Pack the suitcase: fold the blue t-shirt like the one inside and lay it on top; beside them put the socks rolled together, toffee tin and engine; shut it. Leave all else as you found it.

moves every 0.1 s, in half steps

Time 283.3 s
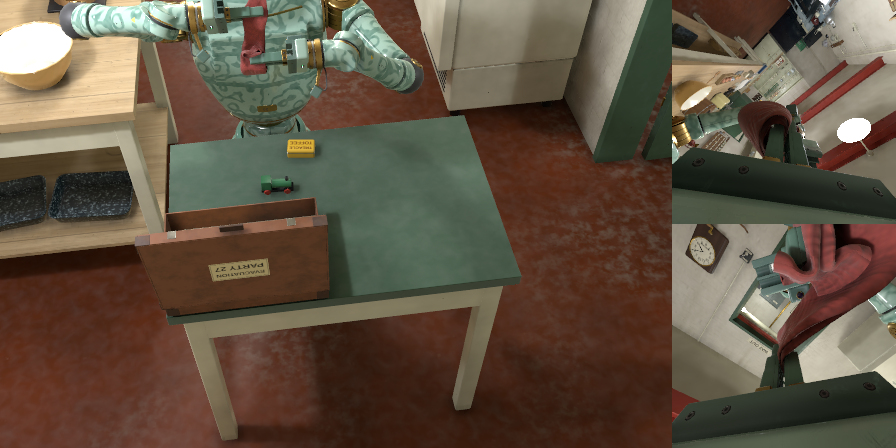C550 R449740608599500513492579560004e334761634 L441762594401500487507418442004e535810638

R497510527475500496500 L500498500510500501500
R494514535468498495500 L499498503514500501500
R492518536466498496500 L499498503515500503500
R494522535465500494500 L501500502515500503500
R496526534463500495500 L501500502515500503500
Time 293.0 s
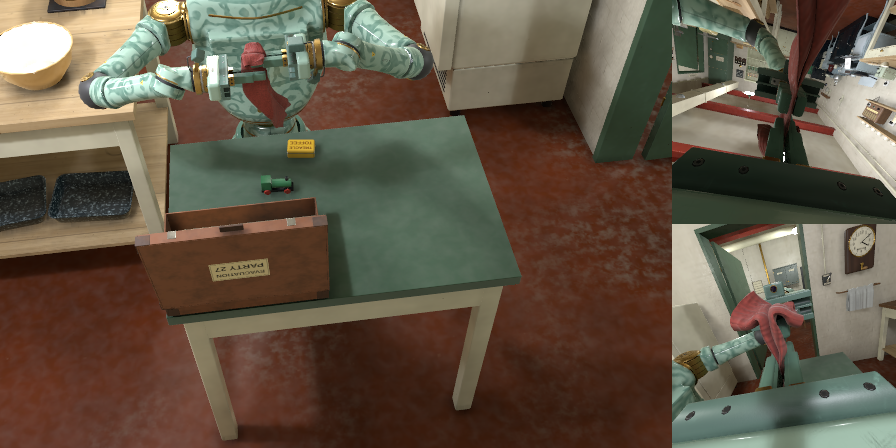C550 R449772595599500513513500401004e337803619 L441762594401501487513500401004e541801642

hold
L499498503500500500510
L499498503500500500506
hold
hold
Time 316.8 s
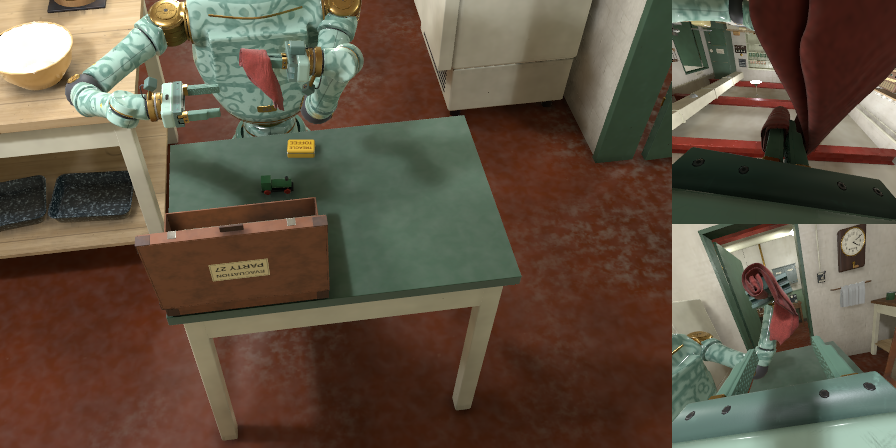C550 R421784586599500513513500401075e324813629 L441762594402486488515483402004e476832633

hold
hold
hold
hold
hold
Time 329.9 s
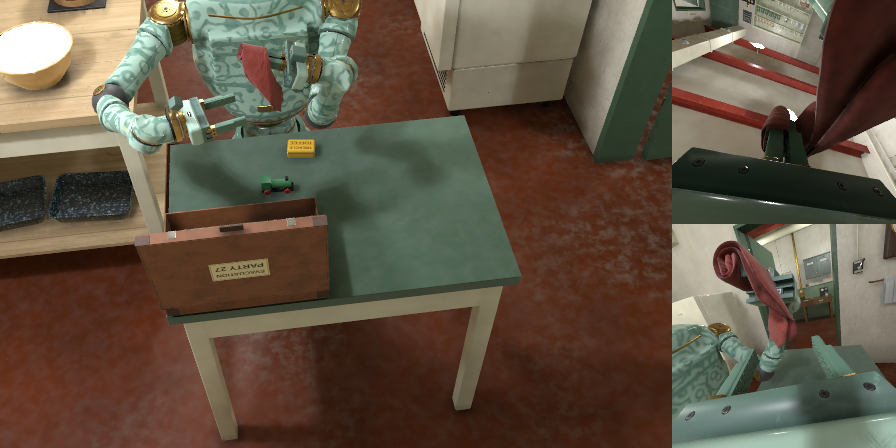C550 R433787581593500538538500407075e344811616 L441758594408462488508511401004e478840637

L499490503517510523500e504520511
L499488503517510523500e504520511
L500490500516510521500e503518510
L501490502515510519500e505516509
L499492503514510517500e508514510
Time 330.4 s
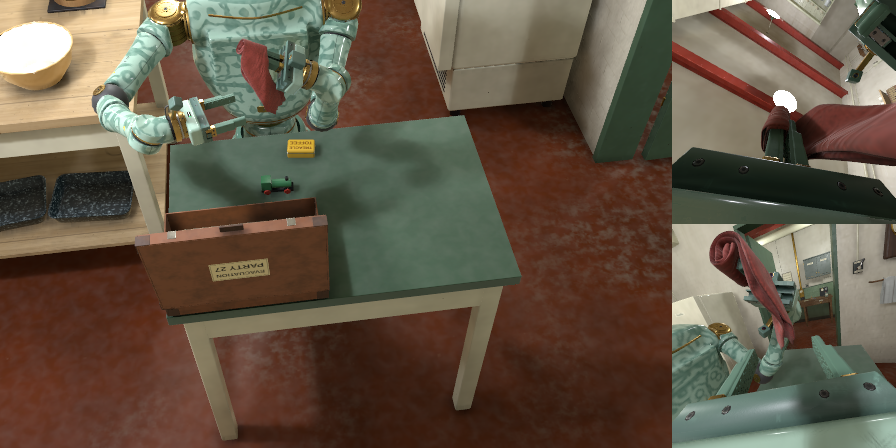C550 R433787581593500538538500407075e344811616 L441756594416447489496527404004e479845640

L499492503513510516500e509512509
L501494502510510515500e506510506
L500496500508508511500
L500496500506504506500
hold
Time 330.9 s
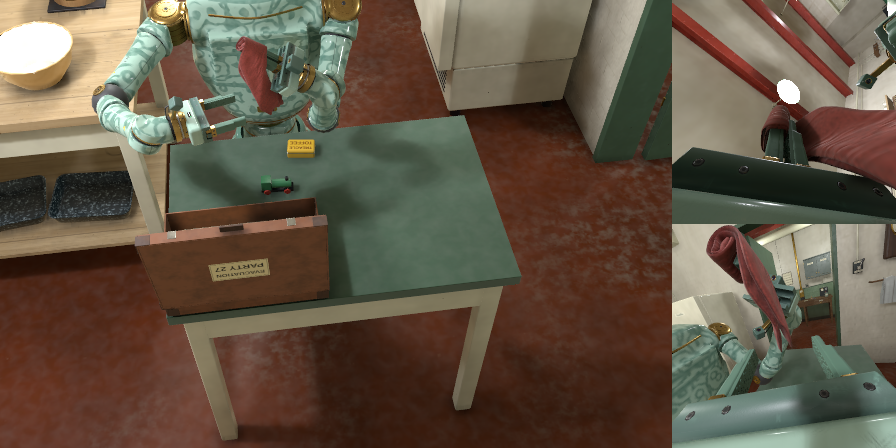C550 R433787581593500538538500407075e344811616 L441755594422439490485534407004e480847641

hold
hold
hold
hold
hold
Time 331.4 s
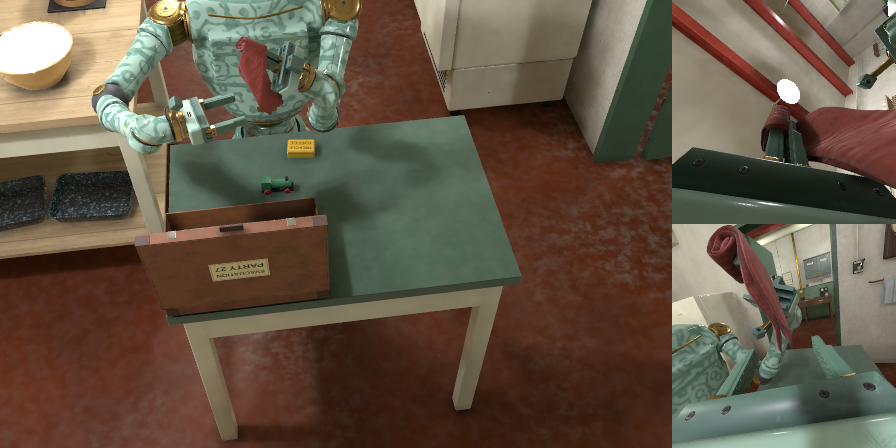C550 R433787581593500538538500407075e344811616 L441754594422439490485534407004e480847641

hold
hold
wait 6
R507502505
R514504508500500500495
R521506514
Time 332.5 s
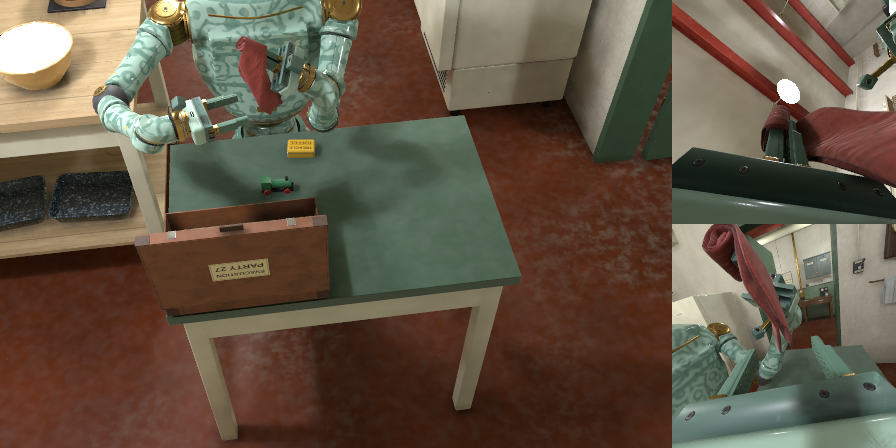C550 R435787582593500538538500407070e345811616 L441754594422439490485534407004e480847641

R527508515500502500492
R530508518
R533506518500502500496
R535504517
R535504517500502500496
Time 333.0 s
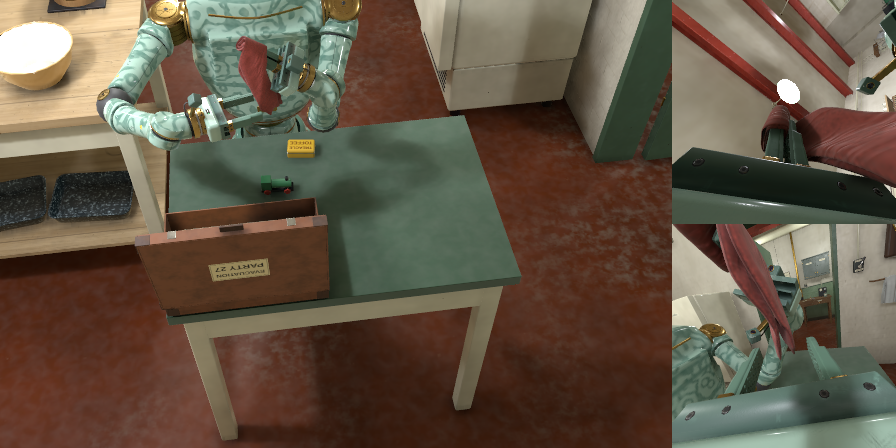C550 R444789586593500536536500407058e347814616 L441754594422439490485534407004e480847641

R532502517500504500500
R529500516500504500497
R524500514
R519500510500502500500
R510500506
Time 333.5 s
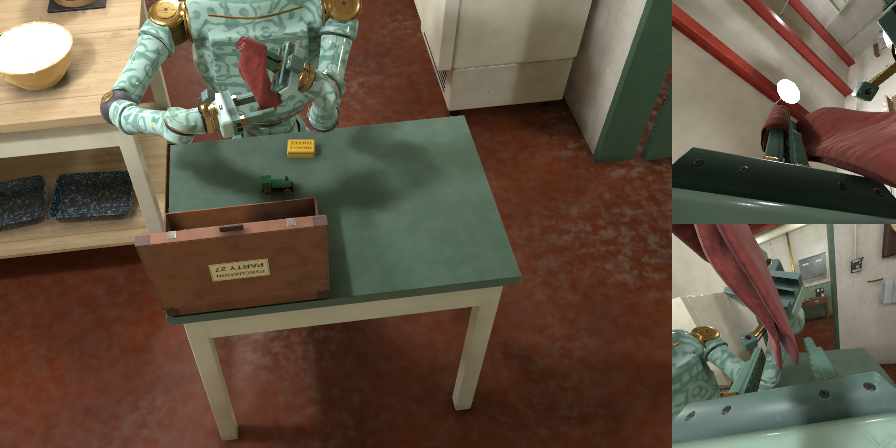C550 R451790589594500534534500406055e349815615 L441754594422439490485534407004e480847641

hold
hold
R500498500498500501482
R501498502
R499498503500500500500
hold
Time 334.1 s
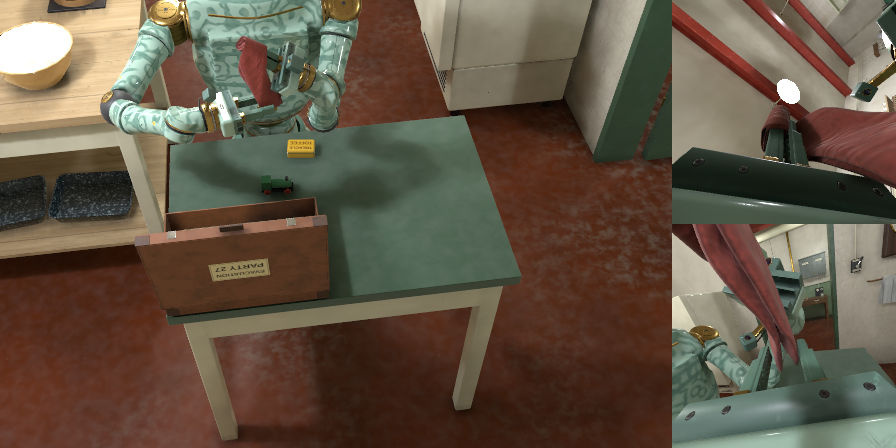C550 R451790589594500534534500406037e349815615 L441754594422439490485534407004e480847641

hold
R501498502500500500481
hold
R501500502500500500482
hold
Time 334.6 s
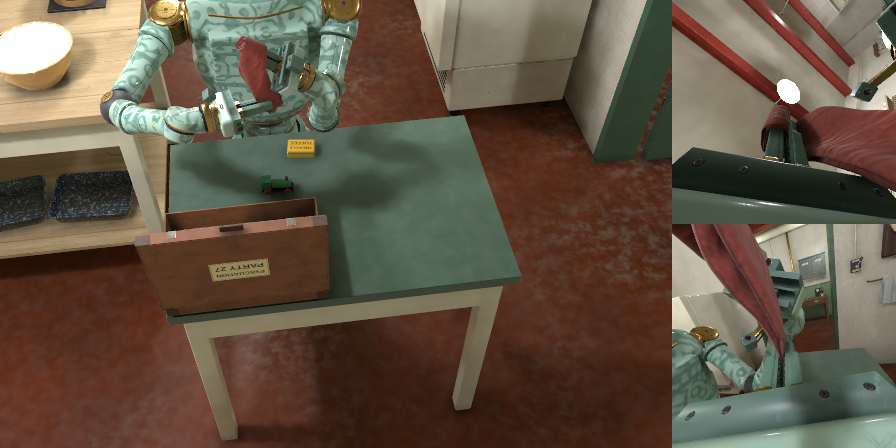C550 R451790589594500534534500406004e349815615 L441754594422439490485534407004e480847641

hold
hold
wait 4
R498498501500502500500 L499500503501500497500
R496498502500504500500 L499502503501500493500
R497500504500506500500 L501504502498498488500
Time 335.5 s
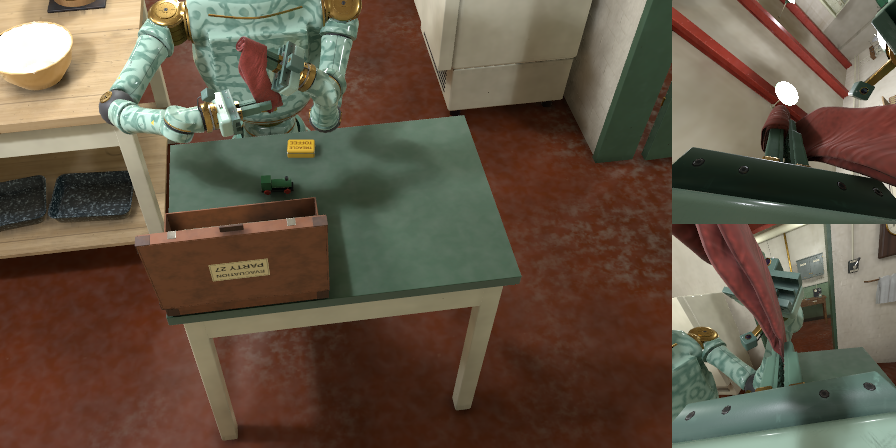C550 R450790589595500532532500405004e348815616 L441755594419442490487535407004e481847641

R497500504500506500500 L501506502496498484500
R496500502500506500500 L501506502495496482500
R495500503500506500500e484494504 L499506503494494481500
R495500503500506500500 L499506503490494478500
R495498503500506500500 L501508502487494477500
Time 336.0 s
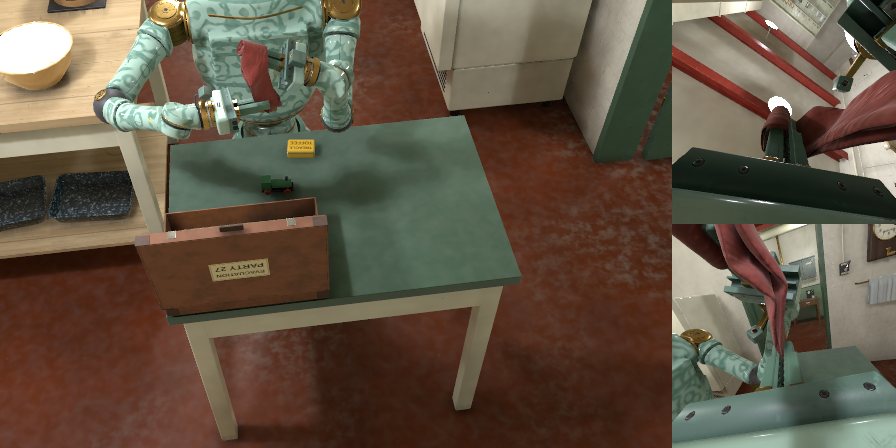C550 R449790590596500526526500404004e344815617 L441757594411456489497529404004e489844638

R496500502500506500500 L501508502487492477500
R497500504500506500500 L500508500485492476500
R495500503500508500500 L500506500482492476500
R493500504498508501500 L501506502481494474500
R495500503500506500500 L501508502479494475500
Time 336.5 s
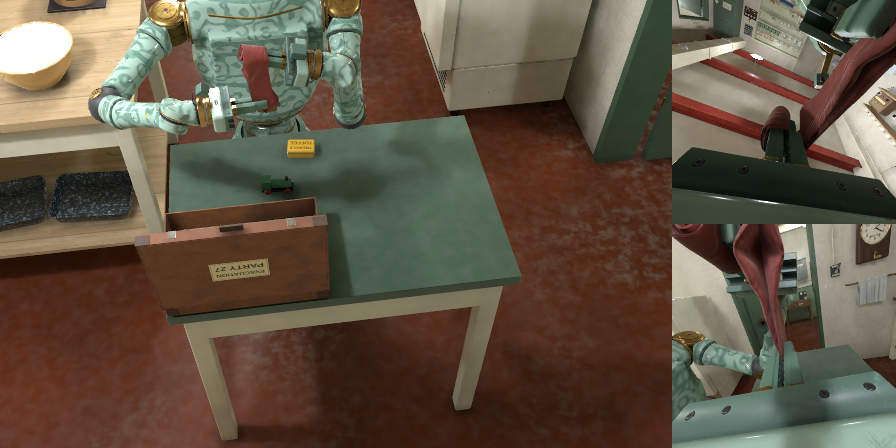C550 R448790590598500520520500402004e340815619 L441759594404476488509513401004e498838634

R495498503500506500500 L501508502479494478500
R495500503500506500500 L501506502479496478500e504478491
R495500503499506498500 L499506503479496478500e485478490
R496500502500506500500 L499504503480496479500e472480490
R496500502500506500500 L501504502480498481500e469482490
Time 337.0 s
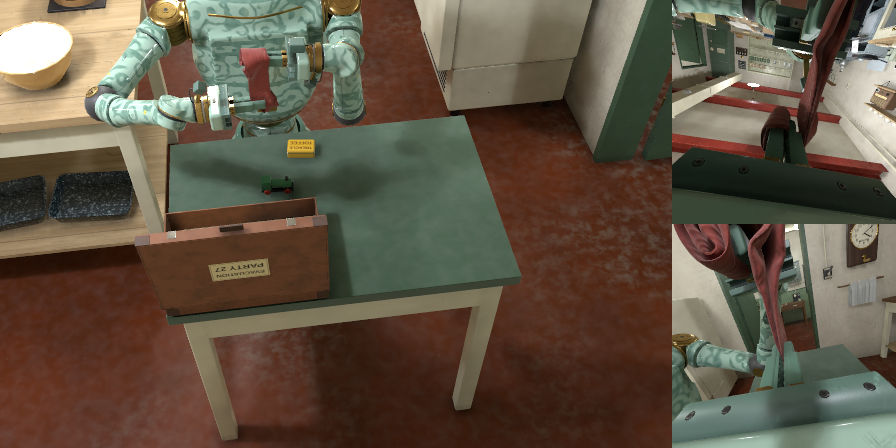C550 R447790590599500515515500401004e337816620 L441761594401493487513492401004e498832632

R496500502 L501504502481500483500e473482492
R497500504500504500500 L498504501486500487500e478484494
L499500503492498493500
L501498502
L503498501499500498500
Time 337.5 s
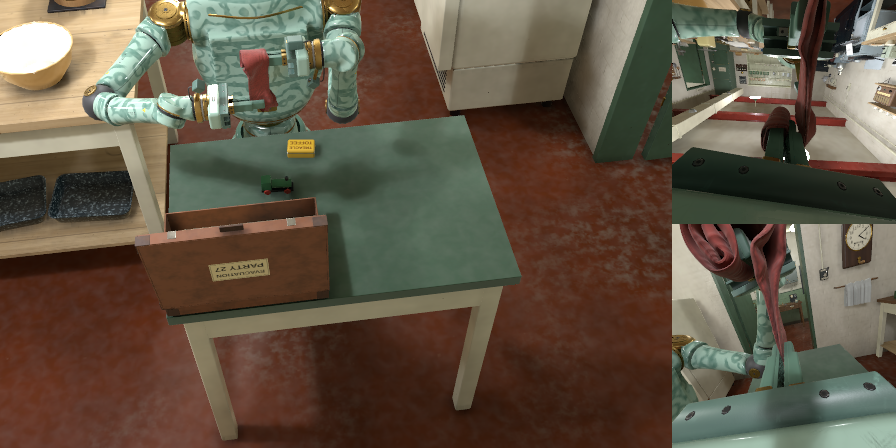C550 R447790591599500512512500401004e336815621 L441762594401499487513483402004e493829630

hold
hold
L499498503
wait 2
R498498513510500501500
R496498525520500503500 L501498502500500500500
